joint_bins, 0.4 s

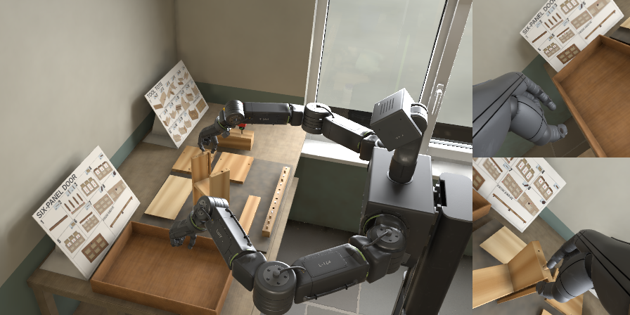R joints 87 38 -82 62 -111 60 -153, 708 -278 1104, 1 0 -100, 100 0 1, 13, tips 13 21 104, 12 57 105, 5 36 62, -8 34 56, -18 33 50. L joints 91 46 -88 95 62 -69 53, 616 202 1103, 0 1 -100, -100 0 0, 14, tips 13 -21 104, 13 -58 106, 5 -36 63, -9 -34 56, -18 -33 50. Torso joints 806. Base. Camera 202 1109 2134, 22 -78 -58, -96 -28 2

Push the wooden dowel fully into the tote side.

125 127 127 126 127 124 127 42 128 128 128 128 128 128 128 128 128 128 128 128 128 128 128 128 127 128 126 128 128 127 43 128 128 128 128 128 128 128 128 128 128 128 128 128 128 128 128 128 128 128
